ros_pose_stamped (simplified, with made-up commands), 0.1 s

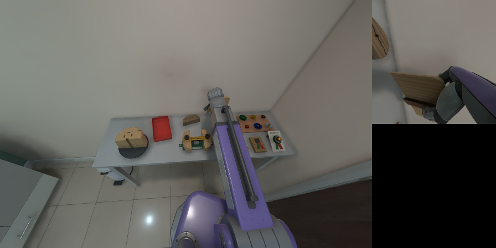R 702 207 227, 43 -48 -77, 74 67 0, 48, tips 15 15 122, 21 78 123, 4 77 123, -13 73 119, -27 71 107. Base. Camera 27 197 789, 58 20 -79, 33 -94 0
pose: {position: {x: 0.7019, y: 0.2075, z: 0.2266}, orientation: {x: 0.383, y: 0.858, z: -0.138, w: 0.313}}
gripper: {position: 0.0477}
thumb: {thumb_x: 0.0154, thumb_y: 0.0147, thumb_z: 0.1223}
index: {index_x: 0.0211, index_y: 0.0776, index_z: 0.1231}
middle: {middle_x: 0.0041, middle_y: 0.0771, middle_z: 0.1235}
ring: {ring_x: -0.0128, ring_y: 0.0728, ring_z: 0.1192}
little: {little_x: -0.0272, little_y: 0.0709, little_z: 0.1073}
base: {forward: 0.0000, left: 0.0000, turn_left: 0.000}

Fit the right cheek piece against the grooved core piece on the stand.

pose: {position: {x: 0.6834, y: 0.2313, z: 0.2405}, orientation: {x: 0.312, y: 0.886, z: -0.112, w: 0.323}}
gripper: {position: 0.0329}
thumb: {thumb_x: 0.0157, thumb_y: 0.0440, thumb_z: 0.1134}
index: {index_x: 0.0202, index_y: 0.0583, index_z: 0.1201}
middle: {middle_x: 0.0040, middle_y: 0.0657, middle_z: 0.1204}
ring: {ring_x: -0.0125, ring_y: 0.0698, ring_z: 0.1187}
little: {little_x: -0.0273, little_y: 0.0713, little_z: 0.1073}
